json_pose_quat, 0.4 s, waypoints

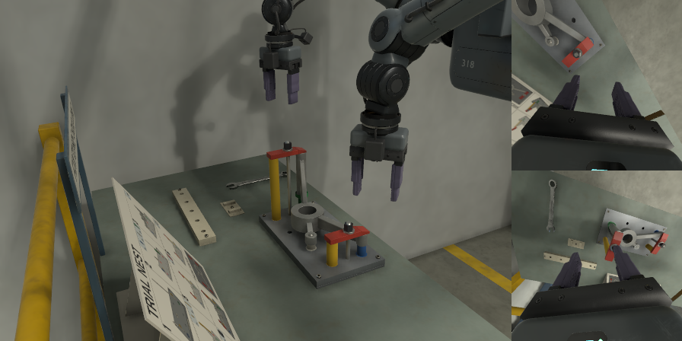R 475 -278 323, 0 0 -100, -44 90 0, 60. L 449 76 210, 1 0 -100, -66 75 -1, 60. Camera 919 677 587, -32 -86 -40, -92 38 -6
{"right": {"position": [0.475, -0.278, 0.323], "rotation": [0.002, -0.226, 0.974, 0.001], "gripper": 0.060}, "left": {"position": [0.449, 0.076, 0.210], "rotation": [0.002, -0.351, 0.936, -0.002], "gripper": 0.060}}

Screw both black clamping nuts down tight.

{"right": {"position": [0.454, -0.343, 0.322], "rotation": [0.000, -0.226, 0.974, 0.000]}, "left": {"position": [0.429, 0.140, 0.210], "rotation": [0.001, -0.351, 0.936, -0.001]}}
